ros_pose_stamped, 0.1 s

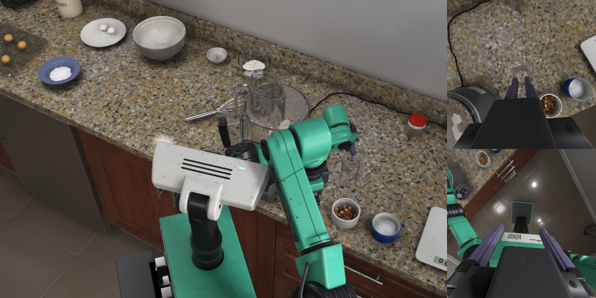R 271 28 572, 0 0 -100, 0 -100 0, 80. L 603 466 176, 38 17 -91, 44 -90 1, 14. Camera -26 -650 1611, 13 65 -75, 97 -24 -4
right_pose: {position: {x: 0.2710, y: 0.0280, z: 0.5722}, orientation: {x: 1.000, y: 0.000, z: 0.000, w: 0.000}}
right_gripper: {position: 0.0800}
left_pose: {position: {x: 0.6033, y: 0.4661, z: 0.1756}, orientation: {x: -0.951, y: -0.223, z: -0.209, w: 0.043}}
left_gripper: {position: 0.0139}

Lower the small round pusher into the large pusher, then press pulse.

right_pose: {position: {x: 0.2699, y: 0.0281, z: 0.5723}, orientation: {x: 1.000, y: 0.000, z: 0.000, w: 0.000}}
left_pose: {position: {x: 0.6127, y: 0.4724, z: 0.1560}, orientation: {x: -0.949, y: -0.224, z: -0.218, w: 0.049}}
